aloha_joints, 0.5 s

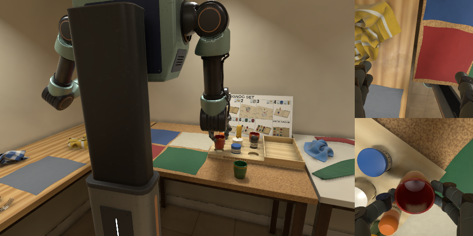R joints 5 1 97 1 -102 -123, 446 -247 99, 0 -1 -100, -54 84 -1, 49, tips 0 -33 145, 12 33 146, -12 33 146. L joints 4 37 118 42 -115 109, 406 358 244, 0 -1 -100, 0 -100 1, 126, tips 0 75 145, 12 -74 147, -12 -74 147. Torso joints 865. Base. Camera -599 -321 510, 92 27 -28, 27 -96 -2
[0.069, 0.654, 2.059, 0.742, -2.011, 1.894, 1.00, 0.000, 0.075, 0.145, 0.012, -0.074, 0.147, -0.012, -0.074, 0.147, 0.088, 0.026, 1.693, 0.021, -1.776, -2.143, 0.39, 0.000, -0.033, 0.145, 0.012, 0.033, 0.146, -0.012, 0.033, 0.146, 0.865, 0.000, 0.000, 0.000]

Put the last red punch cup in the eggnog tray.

[0.069, 0.655, 2.058, 0.742, -2.011, 1.894, 1.00, 0.000, 0.075, 0.145, 0.012, -0.074, 0.147, -0.012, -0.074, 0.147, 0.112, 0.029, 1.632, 0.023, -1.736, -2.145, 0.27, 0.000, -0.024, 0.144, 0.012, 0.026, 0.145, -0.012, 0.026, 0.145, 0.865, 0.000, 0.000, 0.000]
